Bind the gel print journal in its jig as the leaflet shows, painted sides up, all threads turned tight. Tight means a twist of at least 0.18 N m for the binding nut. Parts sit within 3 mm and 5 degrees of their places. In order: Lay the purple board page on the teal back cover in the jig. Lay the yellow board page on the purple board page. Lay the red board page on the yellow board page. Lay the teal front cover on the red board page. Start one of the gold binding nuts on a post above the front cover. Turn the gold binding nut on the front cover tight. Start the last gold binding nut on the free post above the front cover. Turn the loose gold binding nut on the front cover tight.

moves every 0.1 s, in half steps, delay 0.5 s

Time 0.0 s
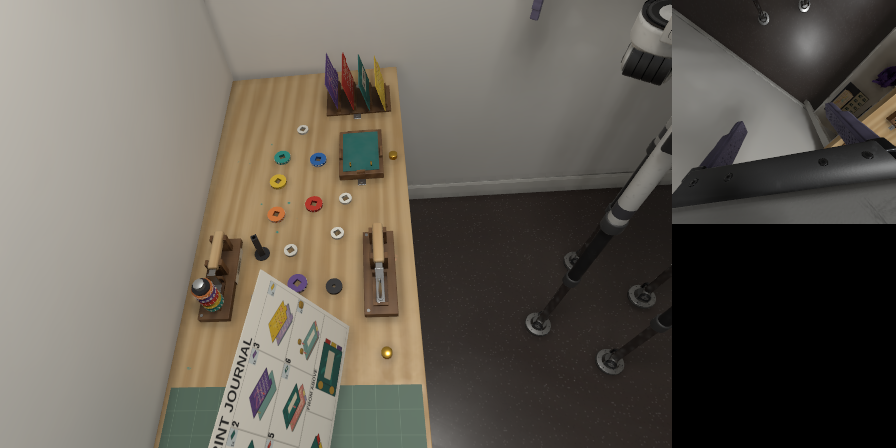C556 R617682531500600500434500425110e703649539

hold
B500501504
B500505514
B499510528
B499516542
B498520554
B498523563
B498524569
B498525572
B497526572
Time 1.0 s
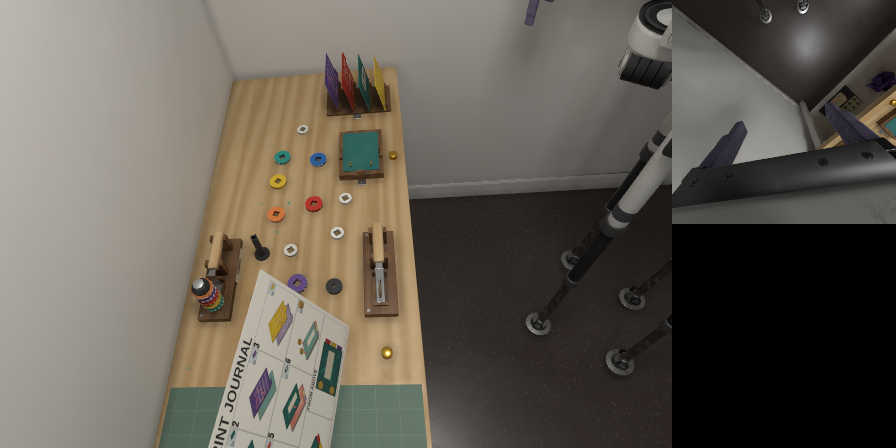C556 R611682526499600500437499422110e698649537

B497525568
B498522562
B498519553
B499515541
B499510528
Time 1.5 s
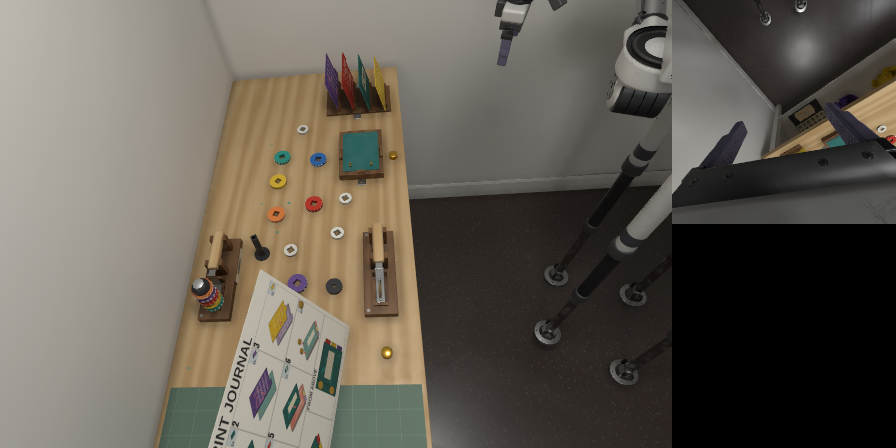C556 R582683487500600500460500409110e665649523

B500504514
hold
hold
hold
hold
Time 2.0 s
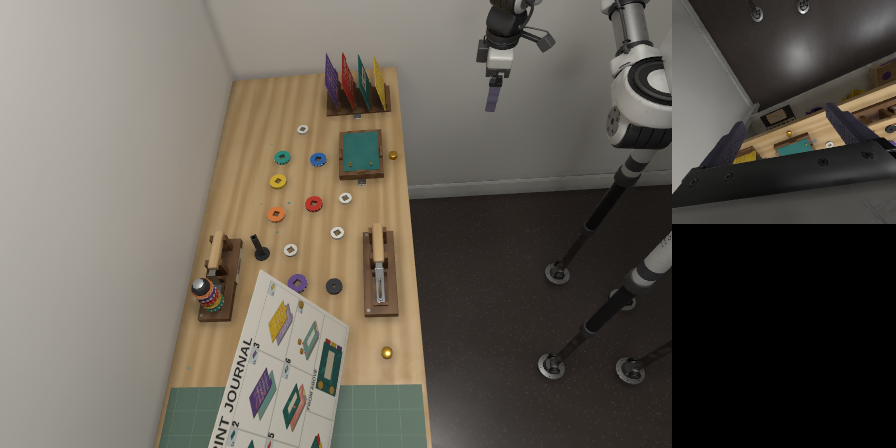C556 R567682452500600500479500402110e640648503

hold
hold
hold
R498500498498502500500
R497502494496504502500
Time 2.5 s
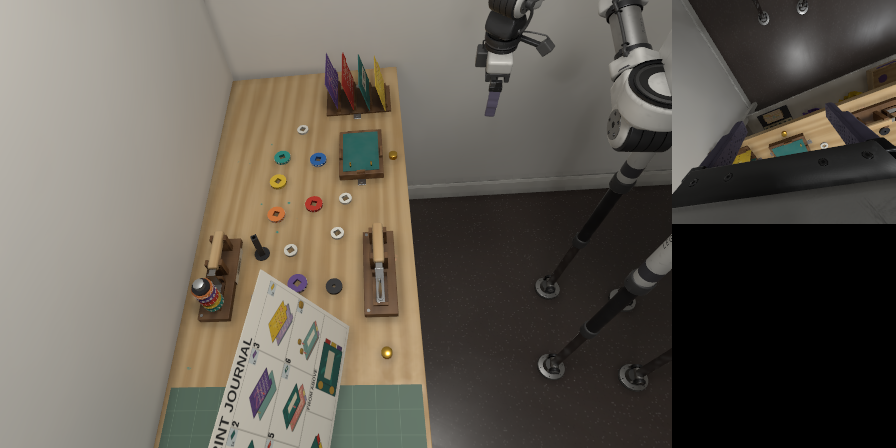C556 R566682451500600500480500402110e638649500

R493504487492506503500e502502500
R488506479486510503500e504500500
R483508472482514504500e504502500
R479506468477516506500e504504500
R475506463473520505500e506506503
R472502459467526505500e506508503
R466498455463530505500e508506503
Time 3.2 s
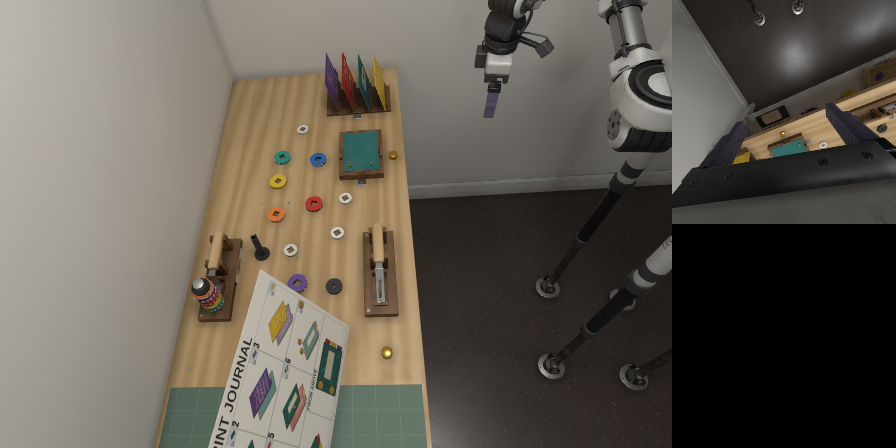C556 R566683450499600498478498402110e638649501

R460494454459532504500e508504501
R454488453455538504500e510506501
R448482455451542503500e512512503
R442474460446546501500e512512503
R435466470442550498500e512512503
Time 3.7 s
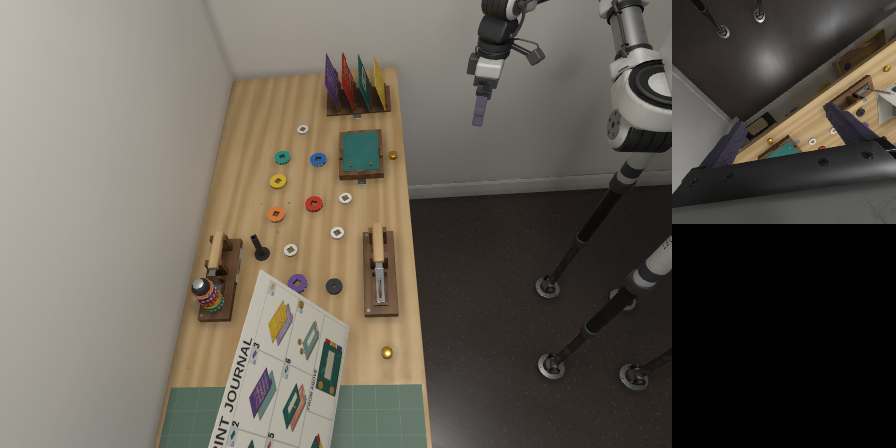C556 R560684440492597475462474411110e639650501

R429458481438554496500e512510501
R425454491436558494500e512514503
R419450502433558492500e508518505
R417448510430556493500e502518504
R418450514428552493500e495522506
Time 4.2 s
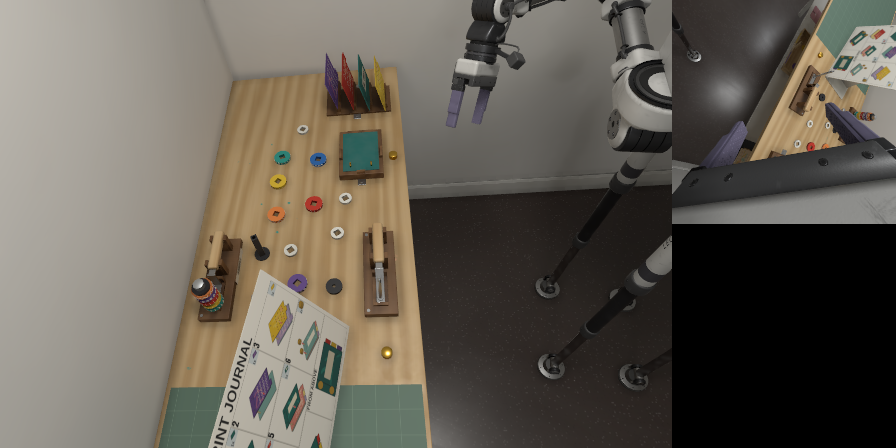C556 R547680428475578443437442448110e641651501

R422454515426548493500e489528509
R426460517427546491500
R430468521427544491500
R433480530427544489500
R436496542427544487500
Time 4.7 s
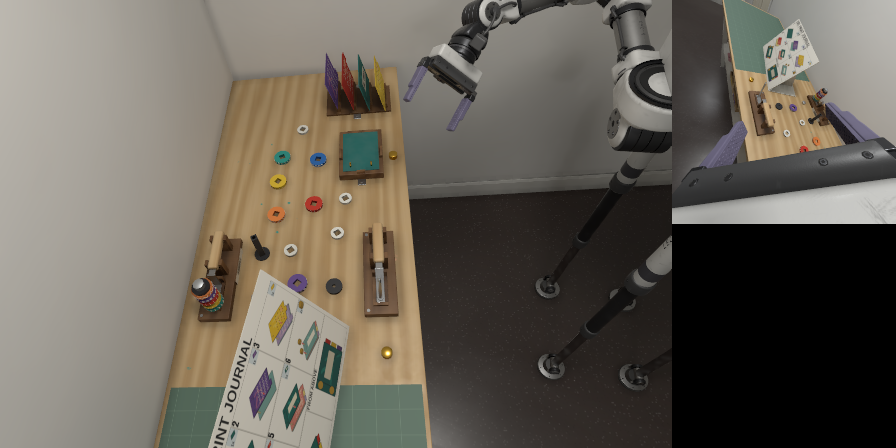C556 R526668426445540427425439523110e642655502

R443510551429544483500
R448524557427544481500
R452536564426546479500e460522500
R453550566424546477500e458516500
R457560566424548475500e452508497
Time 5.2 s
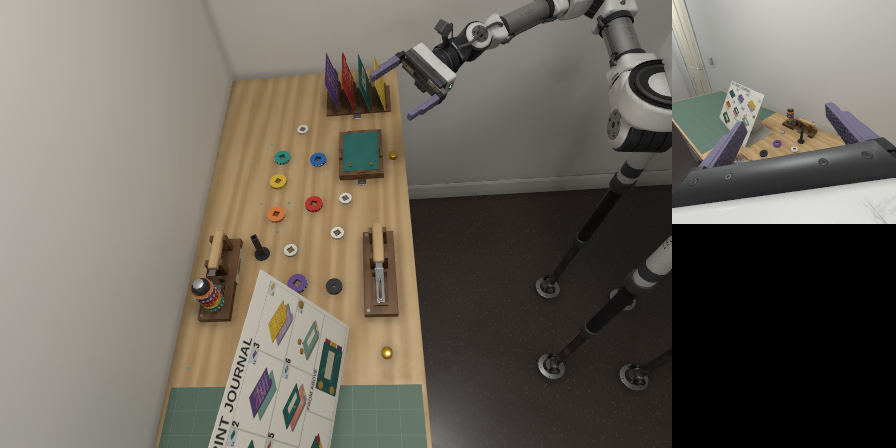C556 R507658431418501443443483581110e636662504

R466572565424550473500e448508495
R476582560426550473500e448504493
R489588551432552473500e447500491
R502590544440552476500e451502491
R514590538448552477500e453504489
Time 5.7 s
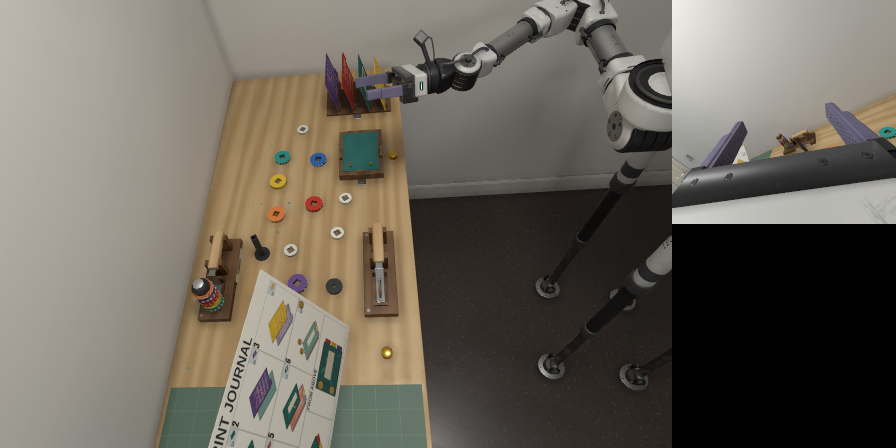C556 R494664445403492479478544587110e627669505

R525586533456552478500e457502490
R532578527464550480500e455500486
R536568524471548483500e459494486
R538558522477546484500e461498486
R538544520483542484500e465496487
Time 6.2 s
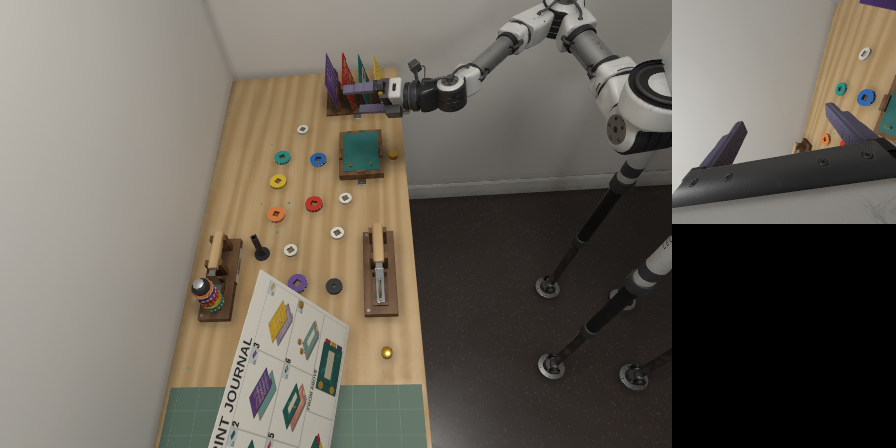C556 R487685461404517523525589539110e614671503

R538536518487538487500e473496489
R537528516491534489500e477492490
R531520513495530491500e481492492
R525514508497524494500e483494492
R521508508499518494500e483496490
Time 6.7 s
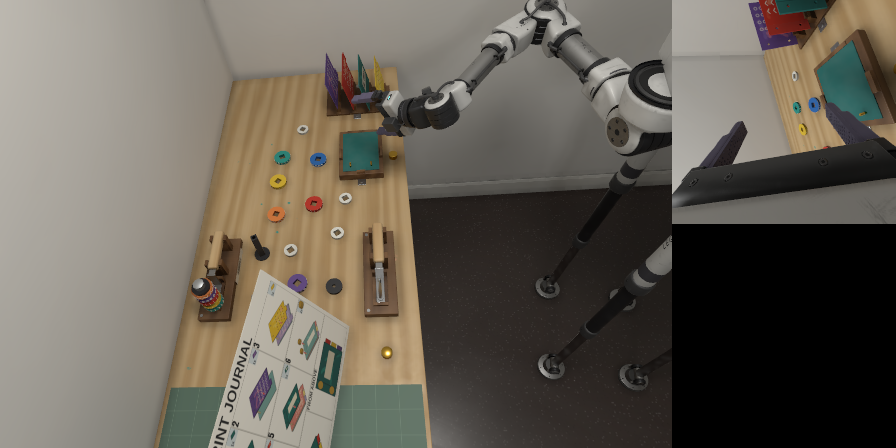C556 R495708469430548552548586485110e603671500

R516506506498514496500e490494495
R510504503500508498500e492496495
Re496500498
hold
hold
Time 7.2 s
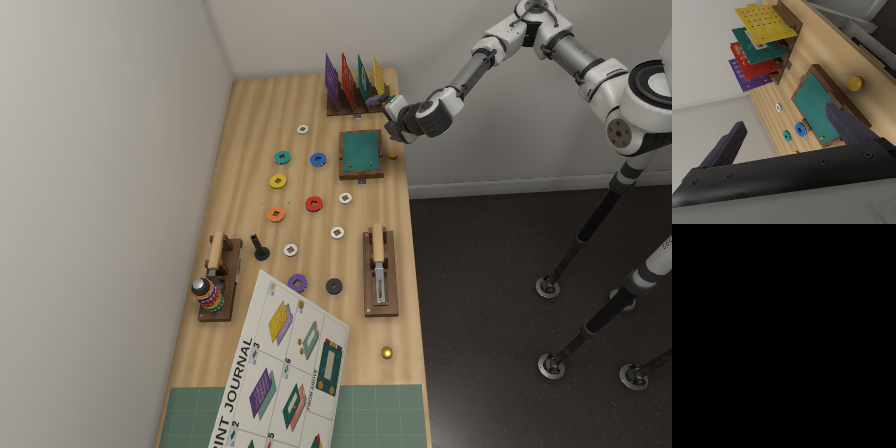C556 R504715473452559565548580464110e597670497

hold
R491502511502500502500
R480506524506498505500
R464512543511496509500
R450516560515494513500
R441520573519492514500
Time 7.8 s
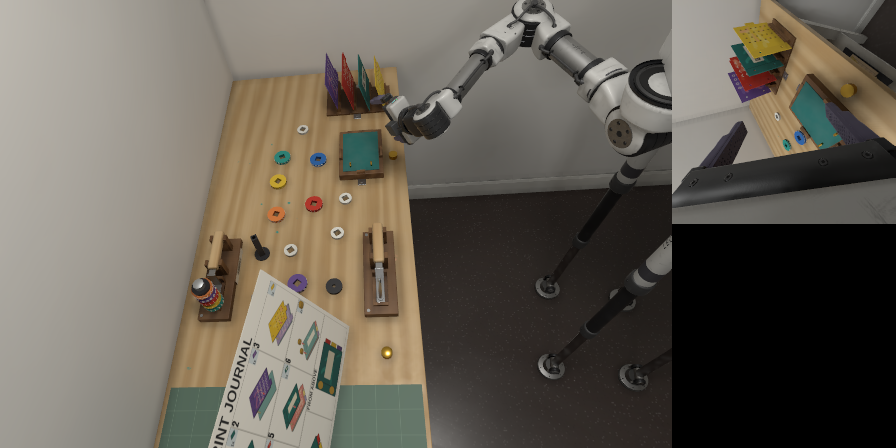C556 R507716474458560568547579460110e595669496

R438520576521490516500e498514500
R436522578520490518500e496514500
R434520578520490518500
R434520576521490516500
R439522572521492516500
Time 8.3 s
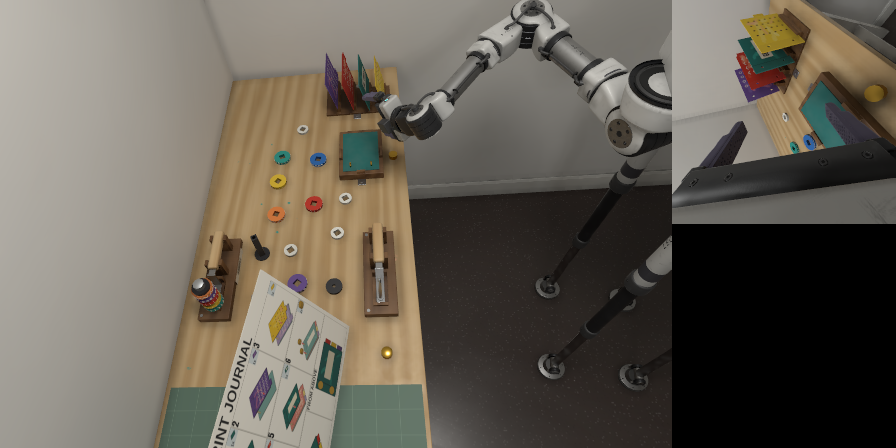C556 R499719482453552571543584467110e596671497

R448522561517492514500
R457520550513494511500
R473516532e483512490
R485512515502498502500e490508495
R493504507e494502497
